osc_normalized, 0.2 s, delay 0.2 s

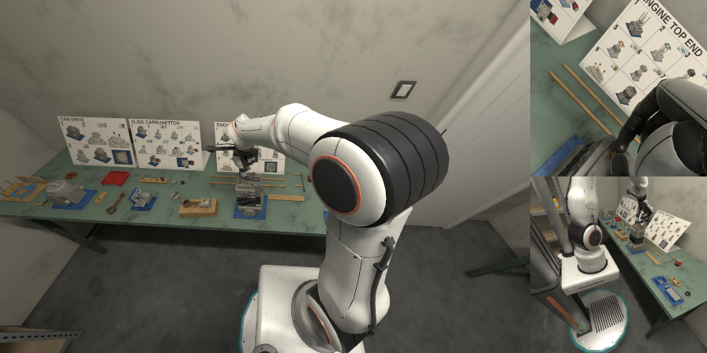R 537 289 1032, -22 -4 -98, 95 21 -22, 0, tips 21 54 155, 26 75 156, 9 64 89, -15 61 79, -31 60 72. Base. Head 3 49. Camera 20 162 1634, 65 3 -76, 5 -100 0

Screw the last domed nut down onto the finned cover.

[-0.003, 0.000, 0.001, -0.022, -0.060, -0.403, 1.00, 0.000, 0.000, 0.000, 0.000, 0.000, 0.000, 0.000, 0.000, 0.000, 0.000, 0.000, 0.000, 0.000, 0.000, 0.000, 0.000, 0.000, 0.000, 0.000, 0.000]
